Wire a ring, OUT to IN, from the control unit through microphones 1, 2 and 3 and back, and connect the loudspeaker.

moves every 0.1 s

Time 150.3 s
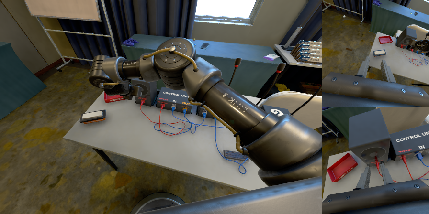C549 R468614377517574565597501474030e511542322 L374558308512567574599500485033e342546214 E491548

hold
hold
hold
R501500500
hold
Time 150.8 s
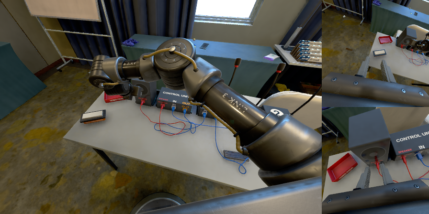C549 R468614377517574565597501474030e511542322 L374558308512567574599500485033e342546214 E491548

hold
hold
hold
hold
hold
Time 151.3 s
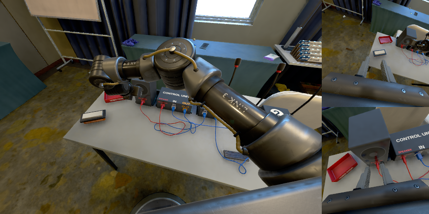C549 R468614377517574565597501474030e511542322 L374558308512567574599500485033e342546214 E491548

done
